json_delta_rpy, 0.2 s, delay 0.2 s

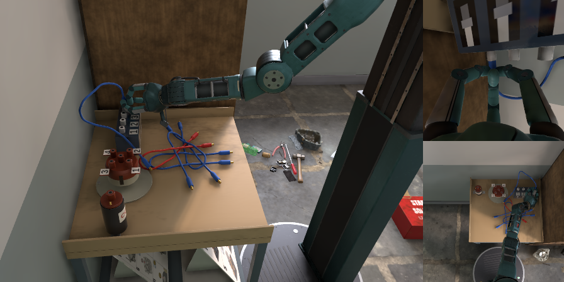R 626 -346 120, 80 -54 -27, 58 59 56, 8, tips 0 -13 150, 10 6 149, 11 -6 130. Base. Camera 659 632 705, -26 -74 -62, -96 29 5

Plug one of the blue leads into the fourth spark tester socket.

{"arm": {"grip": 0.23, "thumb": {"thumb_x": 0.0, "thumb_y": 1.4, "thumb_z": -1.0}, "index": {"index_x": 1.2, "index_y": 0.6, "index_z": -0.2}}}
